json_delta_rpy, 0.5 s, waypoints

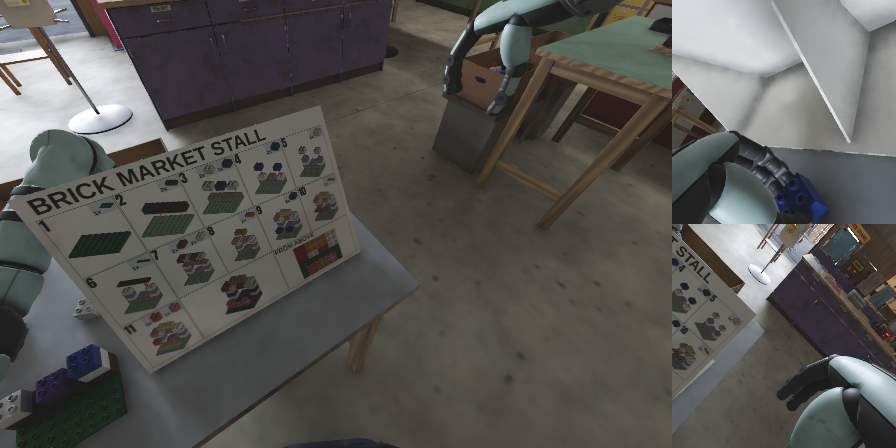R 520 -198 1122, 0 0 -100, 91 42 0, 52, tips 13 7 104, 18 71 105, 3 71 105. L 587 305 814, 0 0 -100, 8 100 0, 26, tips 13 -20 104, 18 -58 105, 3 -58 105. Base. Camera 201 -7 1272, 64 -6 -77, -7 -100 2

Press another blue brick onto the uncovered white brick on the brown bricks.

{"right": {"position": {"x": -0.5, "y": 0.8, "z": 0.3}, "thumb": {"thumb_x": -0.1, "thumb_y": 0.7, "thumb_z": -0.1}, "index": {"index_x": 0.0, "index_y": 0.1, "index_z": 0.0}, "middle": {"middle_x": 0.0, "middle_y": 0.2, "middle_z": 0.0}}, "left": {"position": {"x": -59.4, "y": 96.8, "z": 33.8}, "rotation": {"roll": -2.0, "pitch": -1.6, "yaw": 11.2}, "grip": 0.14, "thumb": {"thumb_x": 2.1, "thumb_y": -26.1, "thumb_z": -9.2}, "index": {"index_x": -0.6, "index_y": 17.6, "index_z": -5.9}, "middle": {"middle_x": 0.6, "middle_y": 10.4, "middle_z": -3.8}}, "base": {"forward": 0.1, "left": 0.1, "turn_left": 0.0}}
